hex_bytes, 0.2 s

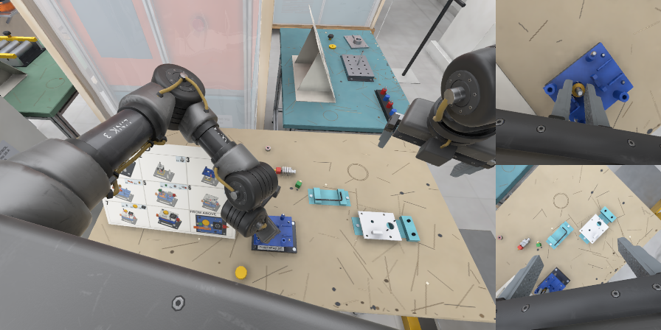R 307 315 243, 31 91 28, 80 -8 -60, 110. L 59 633 232, 33 92 24, 59 0 -81, 19. Base. Head 14 55. Camera 1575, 0 82 57, 100 0 0

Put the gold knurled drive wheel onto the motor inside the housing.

80080080080080080000D7FF801804800800800FF7800800800800800
